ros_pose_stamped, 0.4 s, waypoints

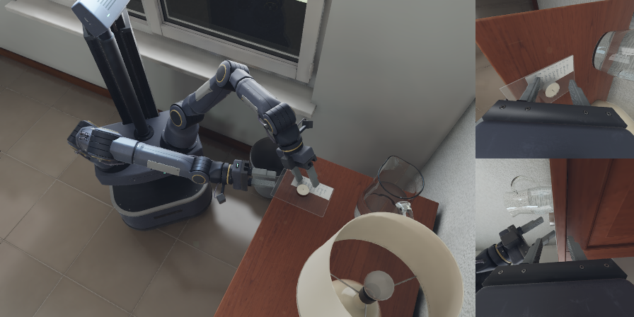R 539 385 804, 45 89 0, 0 0 -100, 50. L 587 478 833, 50 26 -83, 73 38 56, 58. Camera 1060 141 1808, -53 14 -84, 29 96 -3
right_pose: {position: {x: 0.5385, y: 0.3849, z: 0.8037}, orientation: {x: -0.689, y: 0.163, z: -0.164, w: 0.687}}
right_gripper: {position: 0.0503}
left_pose: {position: {x: 0.5867, y: 0.4781, z: 0.8326}, orientation: {x: 0.496, y: 0.818, z: 0.251, w: 0.151}}
left_gripper: {position: 0.0580}

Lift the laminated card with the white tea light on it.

right_pose: {position: {x: 0.5416, y: 0.3881, z: 0.7997}, orientation: {x: -0.689, y: 0.163, z: -0.164, w: 0.687}}
left_pose: {position: {x: 0.5682, y: 0.4586, z: 0.8246}, orientation: {x: 0.497, y: 0.818, z: 0.248, w: 0.148}}
left_gripper: {position: 0.0586}
